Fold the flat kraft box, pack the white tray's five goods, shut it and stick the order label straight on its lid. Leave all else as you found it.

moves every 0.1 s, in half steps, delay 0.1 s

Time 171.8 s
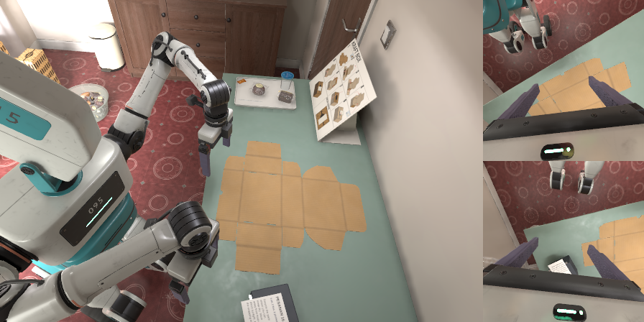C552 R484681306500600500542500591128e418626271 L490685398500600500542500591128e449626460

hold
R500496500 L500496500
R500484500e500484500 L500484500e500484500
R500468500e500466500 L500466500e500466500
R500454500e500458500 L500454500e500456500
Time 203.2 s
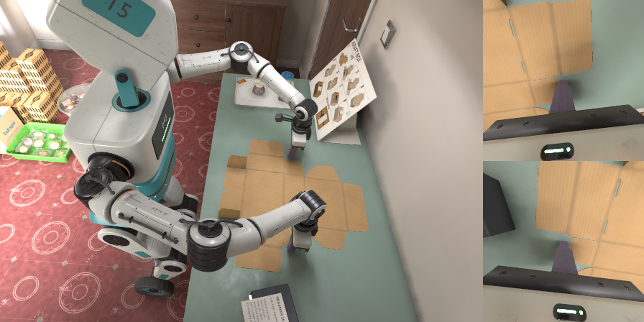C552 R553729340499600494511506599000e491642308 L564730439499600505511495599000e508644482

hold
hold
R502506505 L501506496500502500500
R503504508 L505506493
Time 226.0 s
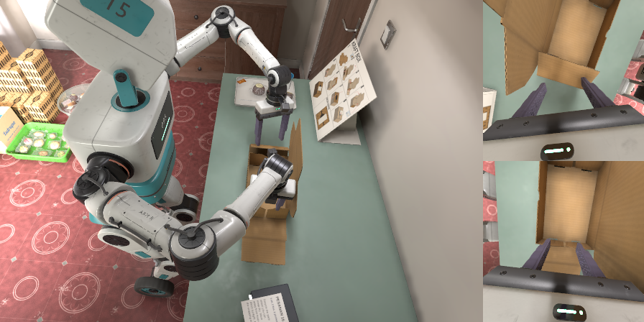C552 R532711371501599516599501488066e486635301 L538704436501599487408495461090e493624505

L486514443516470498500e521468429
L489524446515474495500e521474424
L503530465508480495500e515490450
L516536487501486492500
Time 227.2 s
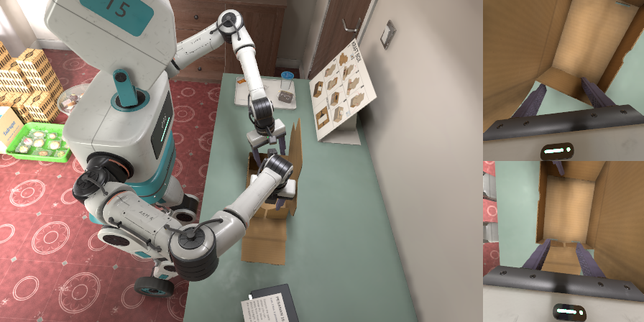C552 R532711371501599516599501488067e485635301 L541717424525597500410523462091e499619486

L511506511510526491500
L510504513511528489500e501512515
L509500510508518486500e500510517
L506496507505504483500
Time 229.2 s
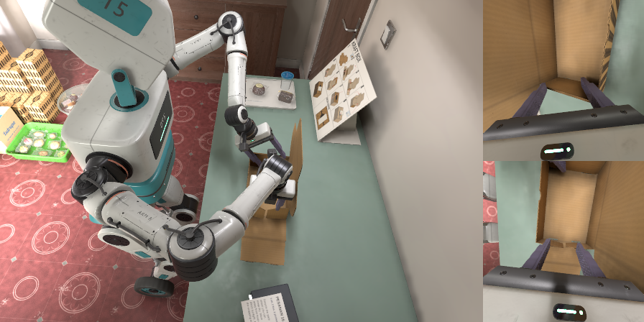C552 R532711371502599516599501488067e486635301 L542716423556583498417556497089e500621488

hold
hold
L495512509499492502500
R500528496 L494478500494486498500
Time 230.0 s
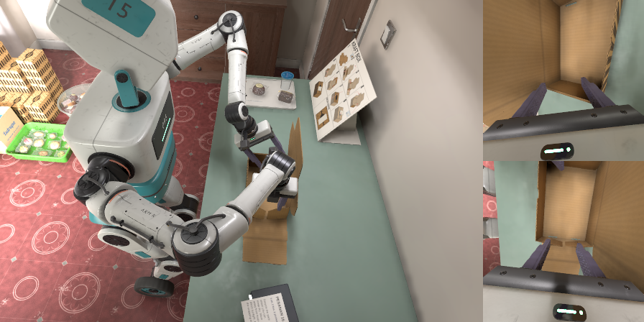C552 R533709369501599511600501490067e486633303 L541712419552585495415552490090e499620489

R481492417489500500500 L480520462481516531500
R476508401489500500493 L474532479479524537474
R475522398489500502500 L474538490478524539500
R478532403490500503500 L478542491477522538496
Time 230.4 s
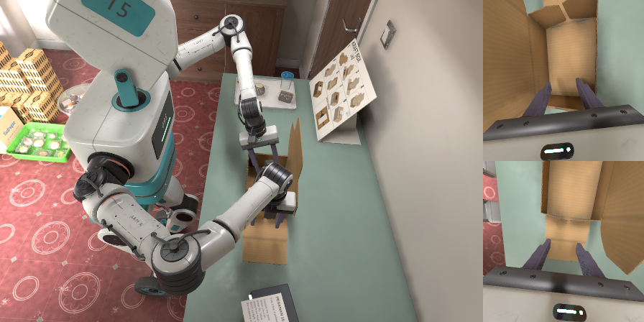C552 R529708350501600503600499490059e479631294 L536717412527594477404527498064e500626494

R484546414491500501500 L484548487474520539500
R487560424491500501500e476520473 L487550489475518537500
R491572430493500502500e482522480 L492540493483510521500
R494574438493500502500 L496526499
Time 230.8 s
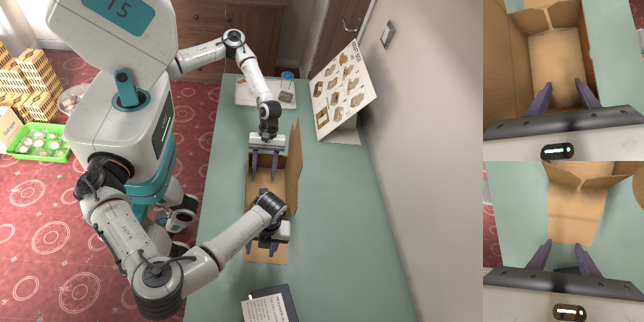C552 R526719331500600497600500490060e471635285 L533727410497591459400500509060e501642500

R497560464 L498518499
R501540492 L499520502
R501520503 L499522502
R501508503
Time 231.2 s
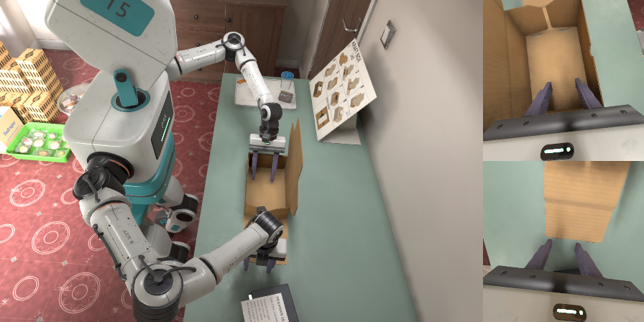C552 R525730325499600494600500490059e470640283 L533729409496590457400500509060e501645501

R501508503
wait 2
R509506505500498500500 L500524500
R514506508500494500500 L500526500
R515506510 L500530500
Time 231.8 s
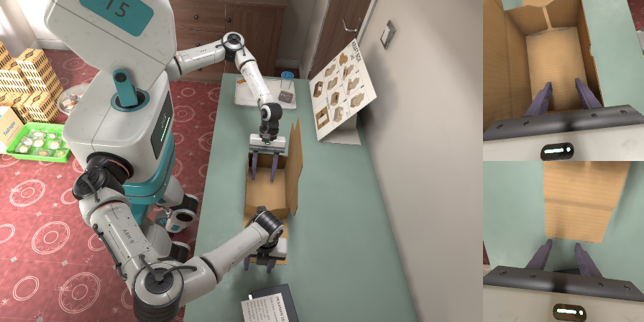C552 R525730325500600494600500492060e470640284 L533729409496590457400500509060e501645501

R509506510
R506506513
R505506515
R505506515 L499532502
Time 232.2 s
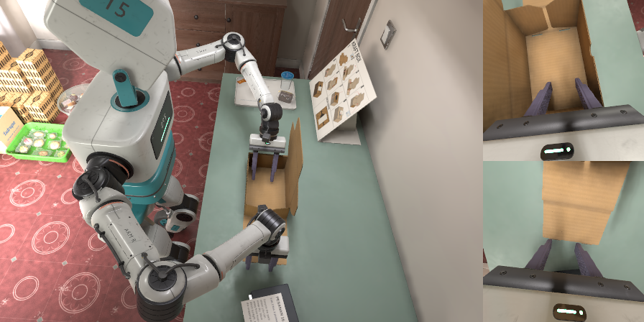C552 R526730326500600493600500493060e472640285 L533729409496590457400500509060e501645501

R504504517
R504500517
R504492517
R506484517
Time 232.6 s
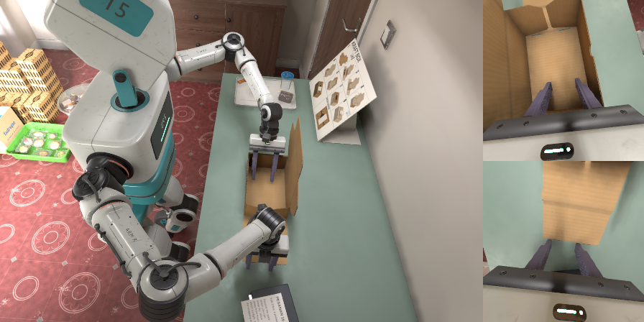C552 R526730326500600492600500494060e472640285 L533729409496590457400500509060e501645501

R505480519
R505478521
R506474524
R505470526
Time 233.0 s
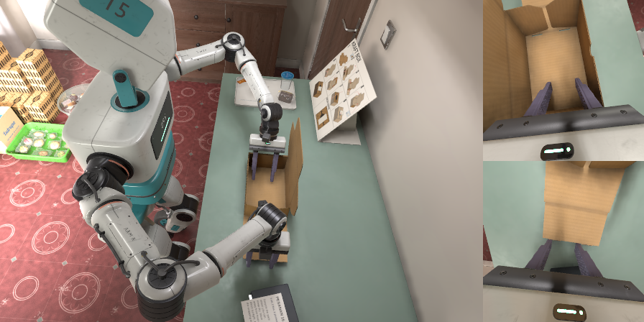C552 R526725327499600492600500494060e472639285 L533729409496590457400500509060e501645501

R505470530
R506472534
R506476534
R506490528
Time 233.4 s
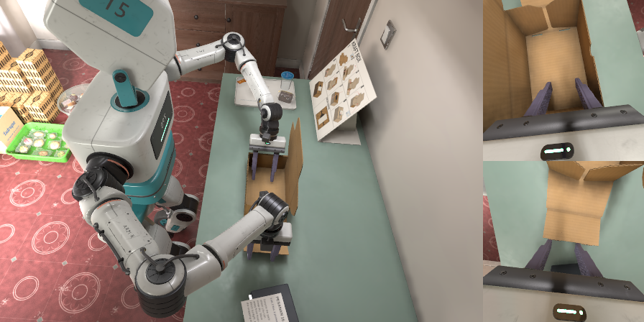C552 R527718330499600492600500494060e473636287 L533729409496590457400500509060e501645501

hold
hold
R502504505
L499532502
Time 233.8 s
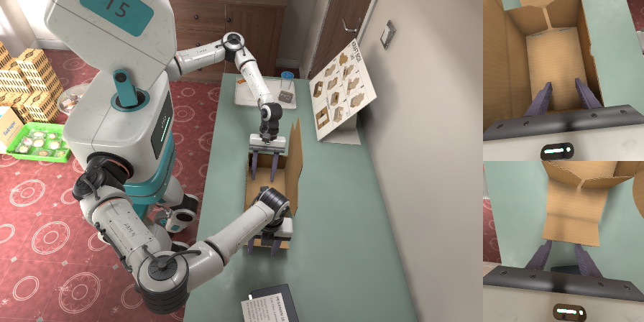C552 R527717333500600493600500494059e474635288 L533729409496590457400500509060e501645501

R503504499
R501510481
R499520463
R499536463502500501500e483512483
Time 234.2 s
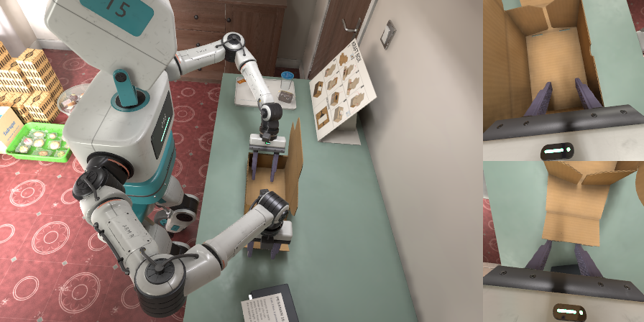C552 R527718330500600494600500493060e472636286 L533729409496590457400500509060e501645501

R503550471504500500500e488516487
R503550486511500500500
R503542499517502500500
R504524512520500497500
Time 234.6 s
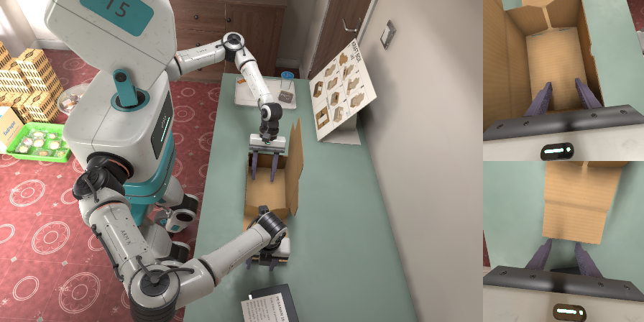C552 R526728325500600500600500493060e469640283 L533729409496590457400500509060e501645501

R504506523522500498500
R506492524522500498500
R505484526524500499500
R505478532524500499500
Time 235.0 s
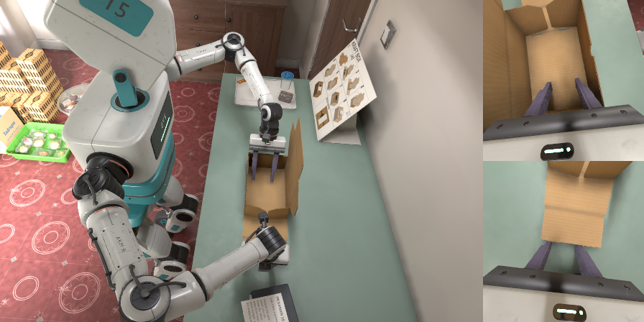C552 R527728328501599516600500493060e465644279 L533729409496590457400500509060e501645501

R507476537524502499510
R513478539522502500500
R520480538518500498520
R522482537515500499500
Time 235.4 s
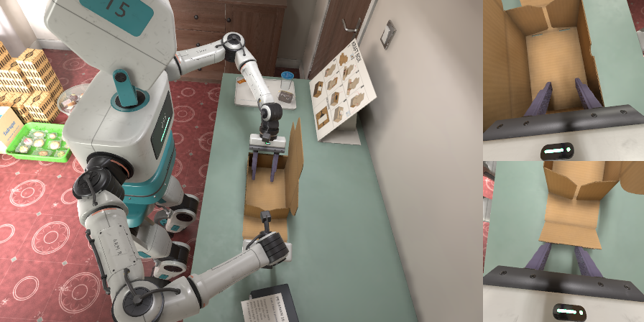C552 R528722335502594533600500493060e462645277 L533729409496590457400500509060e501645501

R520486536513502499500
R513494522509500499500
hold
hold
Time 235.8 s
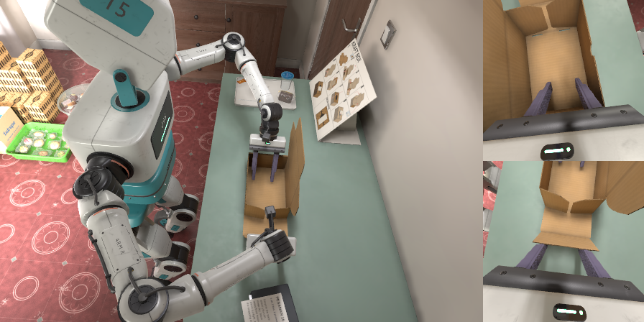C552 R531719341503592540600500493080e464646279 L533729409496590457400500509060e501645501

hold
hold
hold
R510482513492512505510
R514462525485526511500e529462524
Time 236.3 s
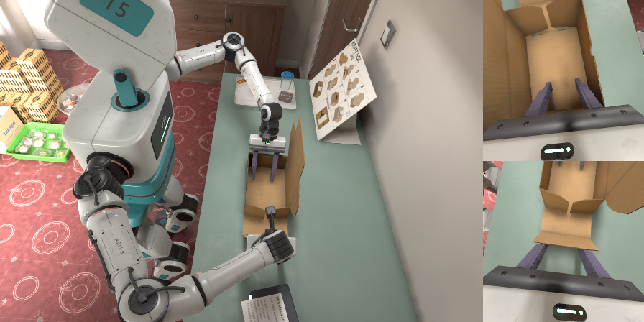C552 R531719341503592539600501492080e464646279 L533729409496590457400500509060e501645501

R510454534482530512500e531454529
R506458534482530512500e532456534
R501464541483530511500e534458539
R505468549484532509500e535458544
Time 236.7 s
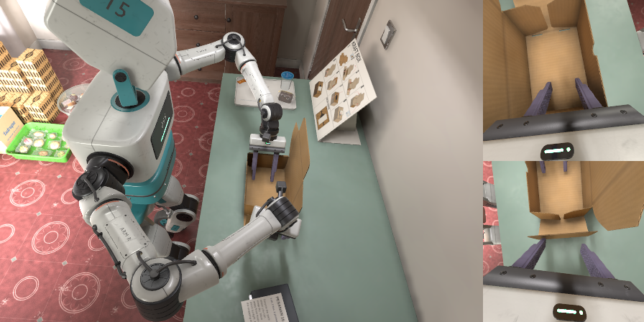C552 R532709348502596526595507469090e471637285 L533729409496590457400500509060e501645501

R505476553483532506500
R500484554481532504500
R497494557482532502500
R497504557485532501500
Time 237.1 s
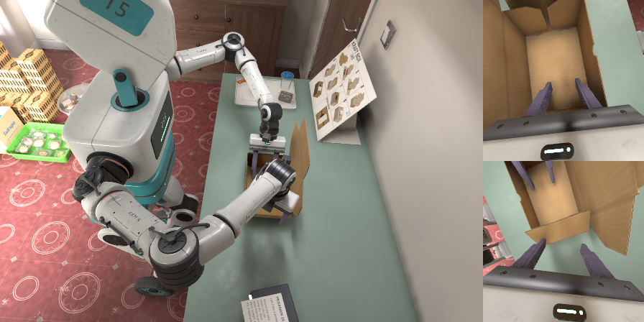C552 R532703361503599512584504447090e479628296 L533729409496590457400500509060e501645501

R497516557484530498500
R499524553484526498500
R508532533491520496500
R520536510498514493500
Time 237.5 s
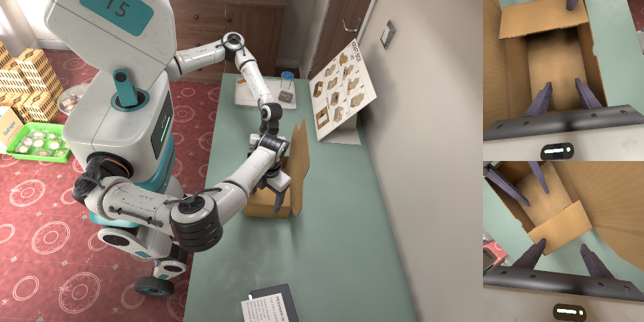C552 R531707373506600499571495430090e487623310 L533729409496590457400500509060e501645501

R522536498501500487500e502504501
R523536496498486482500e499500497
R522534494494476483500
R521528491491472484500
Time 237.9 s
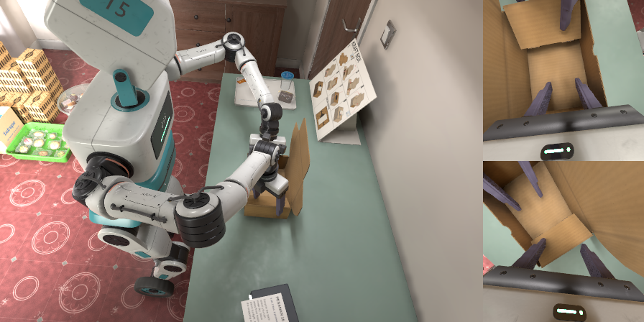C552 R535714373516599498572487432090e488623313 L533729409496590457400500509060e501645501

R517520489490474487500
R512512492492478493500
R509508493491480495500
R509506493491480495500
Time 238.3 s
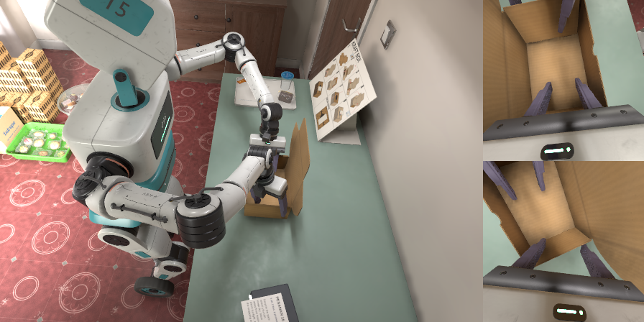C552 R537717371525597496582476448090e488624313 L533729409496590457400500509060e501645501

R508504490490476494500
R509502488490472492500
R507498492492482488500
R506494496494496483500
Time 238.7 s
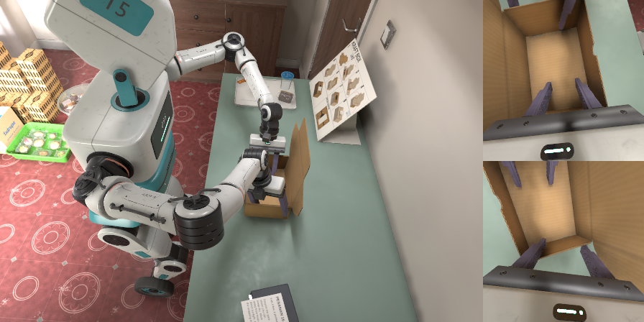C552 R538717370531595495588469464091e488624312 L533729409497590456400500508060e501645501

R502494494494500478500
R502492494495500479500
R503494493495500481500
R505494493495498481500
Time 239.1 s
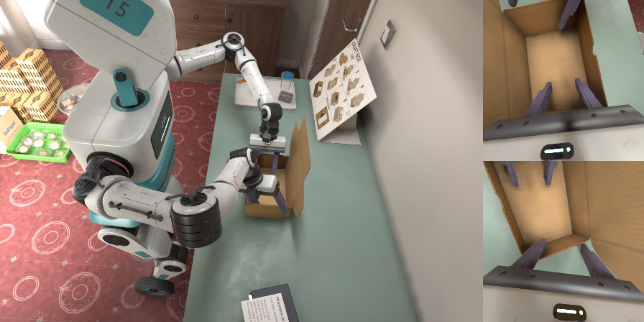C552 R538716370545589493582456463090e487621312 L533729409497590456400500508060e501645501

R505494493495498481500e498488510
R504494495494496483500
R505498498487486490500
R506502502481478499500
